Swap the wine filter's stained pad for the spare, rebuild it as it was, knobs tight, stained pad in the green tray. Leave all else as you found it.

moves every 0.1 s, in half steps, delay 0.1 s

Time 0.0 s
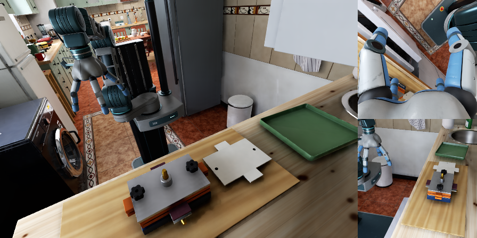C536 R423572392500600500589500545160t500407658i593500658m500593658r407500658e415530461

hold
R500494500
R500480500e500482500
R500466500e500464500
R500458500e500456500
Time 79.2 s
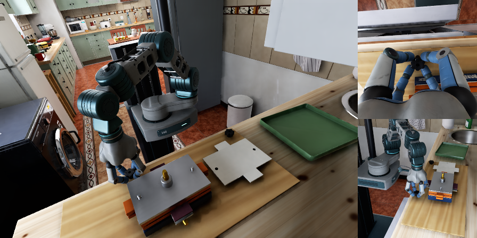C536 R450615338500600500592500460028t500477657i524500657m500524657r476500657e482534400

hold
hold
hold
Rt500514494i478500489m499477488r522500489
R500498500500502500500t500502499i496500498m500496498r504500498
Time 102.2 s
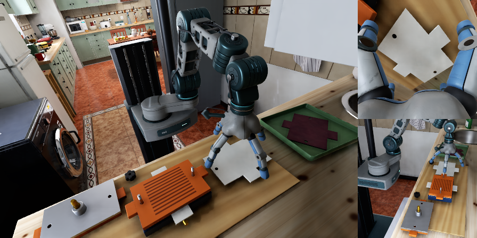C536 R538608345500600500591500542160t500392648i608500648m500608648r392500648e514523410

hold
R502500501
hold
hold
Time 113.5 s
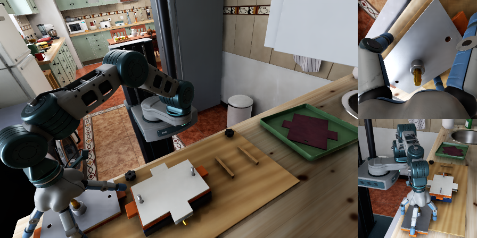C536 R420618311500600500544500410142t500419658i624500638m500580657r376500638e463539367

Rt500506500m500494500
Rt500513500m500487500
R500500500500498500500t500513500
Rt500503500m500499500
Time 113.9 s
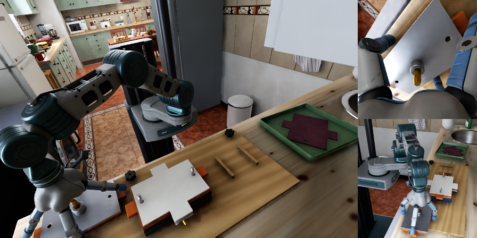C536 R420618311500600500544500410133t500425657i624500638m500576657r376500638e463539367

Rt500506501i498500501m500490501r502500502
Rt500517500i496500504m500474500r506500506
Rt500528498i493500506m500458495r507500506
R500500500t500528497i493500505m500459494r507500506
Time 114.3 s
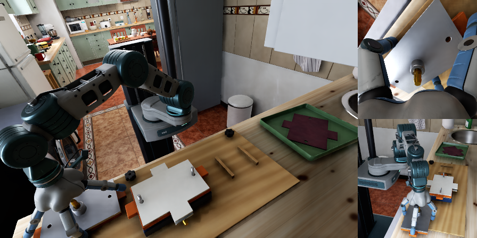C536 R420618311500600500545500411118t500431658i622500640m500569658r379500641e463539367

R500496500t500530496i493500505m500455492r507500505
R501486498t500528497i493500505m500457493r507500505
R501470498t500526498i493500505m500459494r507500505
R500442500t500524498i493500505m500461495r507500505e506492505
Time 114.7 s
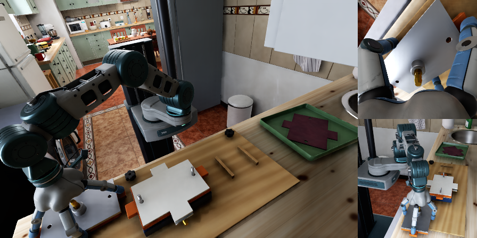C536 R420617311501600500545500411117t500433657i614500646m500569658r387500647e463538367

R500420503t500523498i493500505m500463495r507500505
R506402502499502502500i493500505r507500505
R517402501t500522499m500464496
R555426506i493500505r504500503
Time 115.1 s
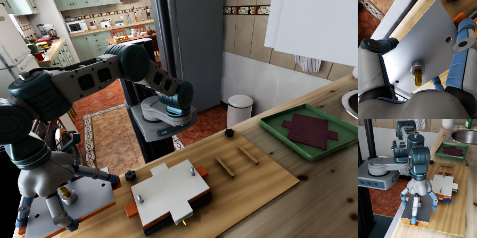C536 R421600311500600500544500410117t500433657i612500648m500569658r388500648e464535368

R594456512m500465496r502500502
R618478514m500464496
R619490512t500524498i496500503m500463495
R616496513
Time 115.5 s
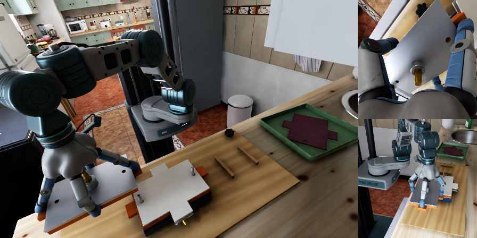C536 R441592313499600499544500410117t500433657i611500649m500569658r388500648e475529375

R618496514501498498500i498500502
R621494514e555494534
R618496514
R606498512
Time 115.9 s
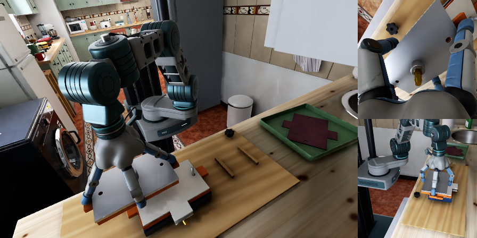C536 R466593316500600500545500411117t500433657i612500648m500569658r388500648e488526384

R588502510
R557508506
R530510504
R512504502
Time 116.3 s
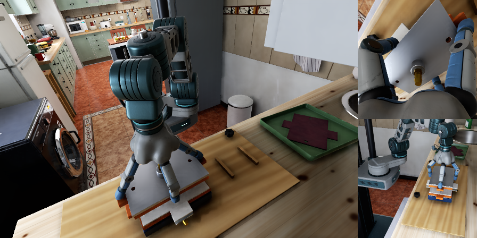C536 R483595318500600500545500411117t500433657i612500648m500569658r388500648e496525389

hold
R499496502
hold
hold
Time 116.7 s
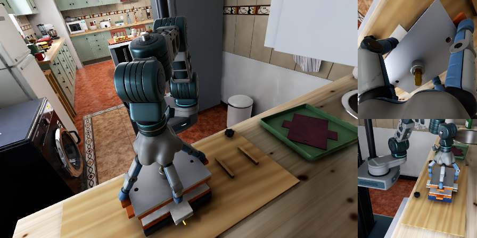C536 R483596318500600500545500411117t500433657i612500648m500569658r388500648e496525389

hold
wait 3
R499498502
R499502502
R500508500t500523499m500464496
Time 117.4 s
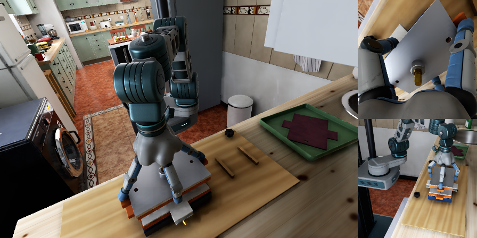C536 R483596318500600500545500411117t500433657i612500648m500569658r388500648e496525389

R500512500
R500508500
hold
Rt500524498m500461495
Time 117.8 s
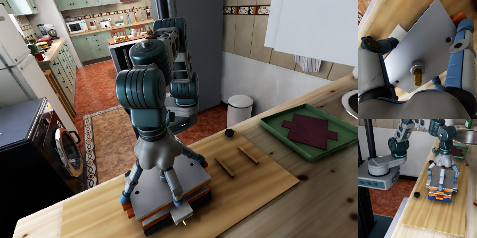C536 R483599318500600500545500411117t500433657i612500648m500569658r388500648e496526389

hold
R502496501
R499504502
R499512502
R499518502
R500518500
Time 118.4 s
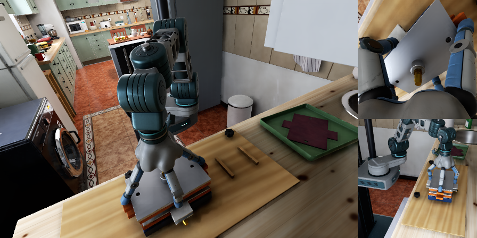C536 R483602318500600500545500411117t500433657i612500648m500569658r388500648e496526389

R500514500
R499508502
hold
hold
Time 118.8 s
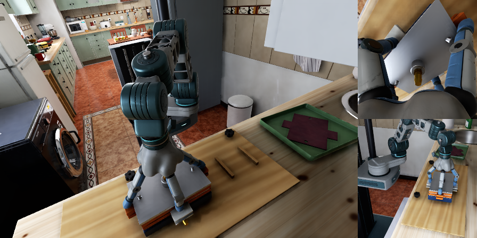C536 R483605318500600500545500411117t500433657i612500648m500569658r388500648e496526388

R500500500t500518499i499500501m500471497r501500501
Rt500506500m500490500
R500496500t500499500i499500500m500501500r501500500
R500492500t500497500m500503500
R500482500t500495500m500505500
